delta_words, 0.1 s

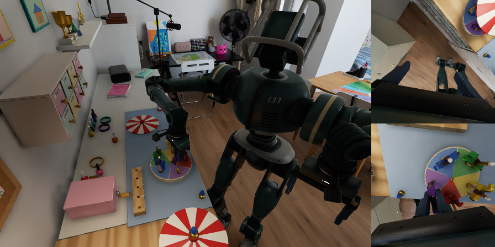R -36 617 624, 0 100 1, -54 0 84, 16. L 325 476 312, 0 100 0, -70 0 71, 110. Base. Camera 744, 0 58 82, 100 1 0

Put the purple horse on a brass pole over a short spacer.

R down 21 close 16 B500500500
